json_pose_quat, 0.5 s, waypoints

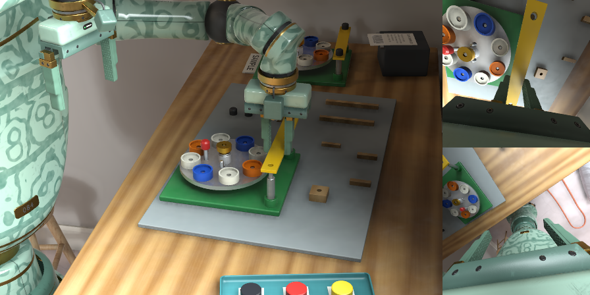R 348 12 295, 0 0 -100, 0 -100 0, 110. L 543 278 112, 0 0 -100, 95 31 0, 27. Base. Camera 1135 -722 794, -50 70 -51, 82 57 -4
{"right": {"position": [0.348, 0.012, 0.295], "rotation": [0.000, -1.000, 0.000, 0.001], "gripper": 0.110}, "left": {"position": [0.543, 0.278, 0.112], "rotation": [0.000, -0.585, -0.811, 0.001], "gripper": 0.027}, "base": [0.000, 0.000, 0.000]}

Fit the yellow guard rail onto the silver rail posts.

{"right": {"position": [0.349, 0.012, 0.294]}, "left": {"position": [0.544, 0.277, 0.093], "rotation": [0.002, -0.584, -0.811, -0.001], "gripper": 0.019}}
